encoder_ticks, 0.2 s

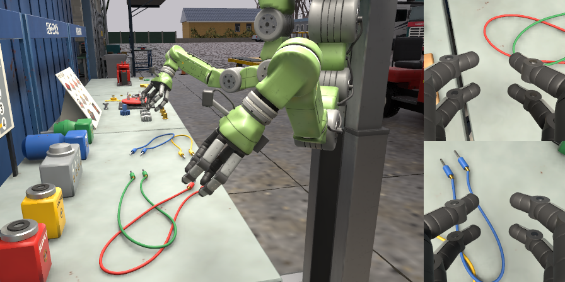R joints 47 -3 68 47 90 -131 66, 521 -429 151, 51 41 -76, 63 -78 0, 29, tips 18 -22 147, 18 23 147, -18 23 147, -18 -23 147. L joints 52 -1 51 79 88 -135 92, 491 480 184, 62 -16 -77, -25 -97 0, 28, tips 18 21 147, 18 -23 147, -18 -23 147, -18 23 147. Torso joints 737. Base. Camera 597 1068 427, -21 -94 -28, -98 22 -1
2583,2019,2823,2582,3072,557,2797,29,18,-22,147,18,23,147,-18,23,147,-18,-23,147,2639,2038,2626,2946,3050,514,3098,28,18,21,147,18,-23,147,-18,-23,147,-18,23,147,737,0,0,2048

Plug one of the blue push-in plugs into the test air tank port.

2546,2095,2774,2505,3113,511,2730,7,18,-10,143,18,5,141,-18,5,141,-18,-5,141,2639,2038,2626,2946,3050,514,3098,0,18,2,139,18,5,135,-18,5,135,-18,-5,135,737,0,0,2048
